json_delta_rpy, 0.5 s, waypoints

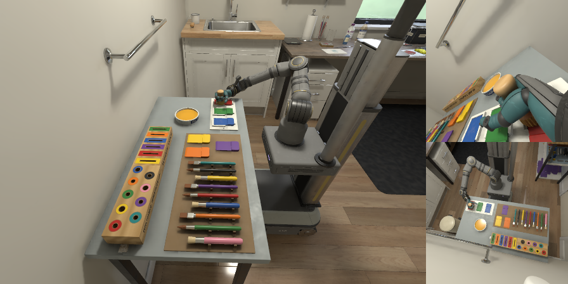R 426 -131 52, 13 99 -7, 98 -14 -14, 6, tips 13 5 105, 15 27 67, 4 21 60. Base. Camera 444 789 577, 1 -75 -66, -100 -2 1

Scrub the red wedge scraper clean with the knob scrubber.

{"arm": {"position": {"x": -0.1, "y": -29.9, "z": -1.0}, "rotation": {"roll": 0.4, "pitch": 0.2, "yaw": 0.0}, "thumb": {"thumb_x": 0.1, "thumb_y": 0.3, "thumb_z": 0.1}, "index": {"index_x": -0.1, "index_y": 0.1, "index_z": -1.1}, "middle": {"middle_x": 0.2, "middle_y": 0.7, "middle_z": -0.5}}}
